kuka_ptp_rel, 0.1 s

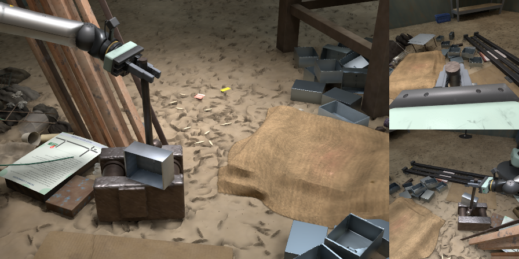R joints -14 83 -64 72 -10 50 -76, 587 -396 413, -27 -91 -31, -96 28 -1, 21. Torso joints 32. Base. Camera -538 -801 951, 83 22 -51, 24 -97 -2

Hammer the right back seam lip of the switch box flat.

PTP_REL {A1 -0.65, A2 -0.39, A3 0.00, A4 1.68, A5 -0.18, A6 -1.87, A7 0.03}
GRIP(0.0)
